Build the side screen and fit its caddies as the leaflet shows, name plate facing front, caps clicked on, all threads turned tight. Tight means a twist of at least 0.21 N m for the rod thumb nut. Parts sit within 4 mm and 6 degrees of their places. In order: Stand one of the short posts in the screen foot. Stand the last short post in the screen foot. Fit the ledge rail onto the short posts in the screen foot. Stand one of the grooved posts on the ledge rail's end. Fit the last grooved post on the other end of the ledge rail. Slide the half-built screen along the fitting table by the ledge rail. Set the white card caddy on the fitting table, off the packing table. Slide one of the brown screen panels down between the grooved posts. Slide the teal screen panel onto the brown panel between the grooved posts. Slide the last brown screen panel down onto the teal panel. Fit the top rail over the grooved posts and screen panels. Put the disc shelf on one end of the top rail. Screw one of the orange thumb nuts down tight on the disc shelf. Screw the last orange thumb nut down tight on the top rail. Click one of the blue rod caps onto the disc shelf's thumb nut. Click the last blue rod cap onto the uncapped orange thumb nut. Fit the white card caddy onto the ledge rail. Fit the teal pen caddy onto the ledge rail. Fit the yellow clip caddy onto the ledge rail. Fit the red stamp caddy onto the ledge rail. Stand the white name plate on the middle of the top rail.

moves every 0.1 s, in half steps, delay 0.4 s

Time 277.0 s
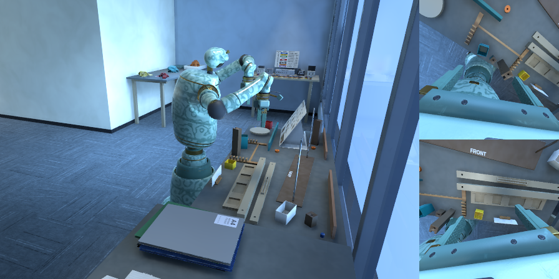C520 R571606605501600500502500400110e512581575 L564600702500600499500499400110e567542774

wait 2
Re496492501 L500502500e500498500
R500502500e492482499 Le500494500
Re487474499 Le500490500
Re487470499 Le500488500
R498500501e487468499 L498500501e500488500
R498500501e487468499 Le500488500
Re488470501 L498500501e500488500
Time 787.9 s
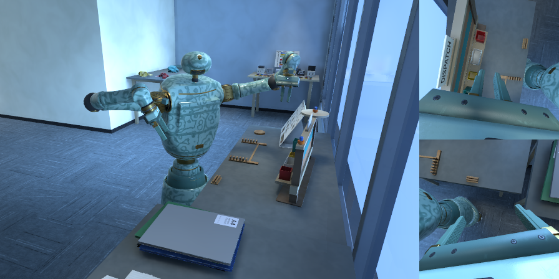C520 R454608560548588503507500400110e363577587 L601578616486593467410501543021e606567694

hold
hold
hold
hold
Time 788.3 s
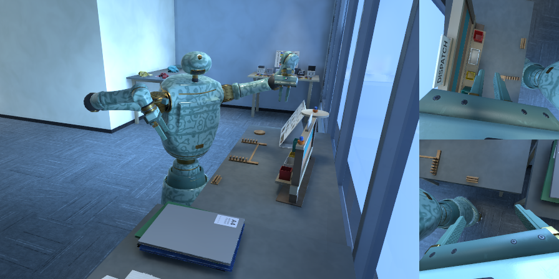C520 R454608560548588503507500400110e363577587 L599578617485593467410501543021e605567695

hold
hold
hold
hold
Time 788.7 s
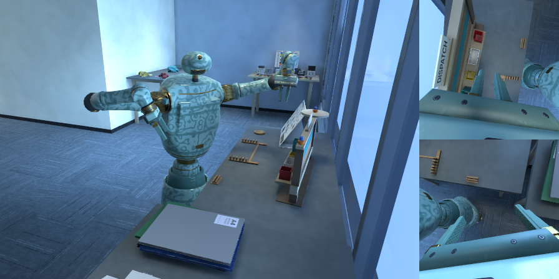C520 R454608560548588503507500400110e363577587 L599578617485593467410501543021e605567695

hold
hold
hold
hold
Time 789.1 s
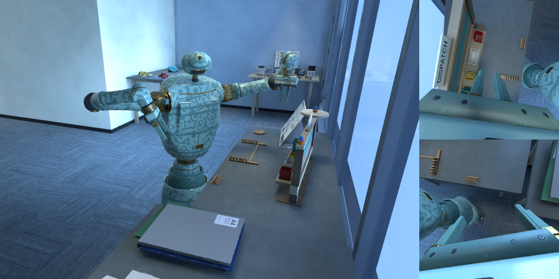C520 R454608560548588503507500400110e363577587 L599578617485593467410501543021e605567695

done
